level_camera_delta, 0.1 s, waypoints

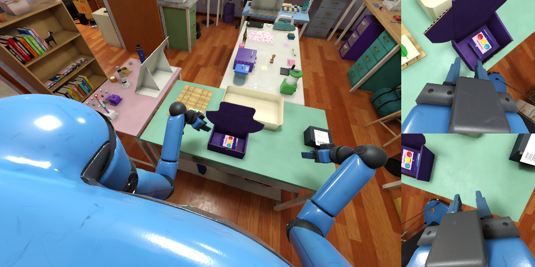R 496 622 302, -11 88 46, 98 3 17, 36. L 30 656 487, 57 79 21, 44 -8 -90, 36. Base. Head 28 56. Camera 838, 0 83 56, 100 0 0

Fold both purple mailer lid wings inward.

R485495520502491501500 L493498519501509497500 B500499500 E499500
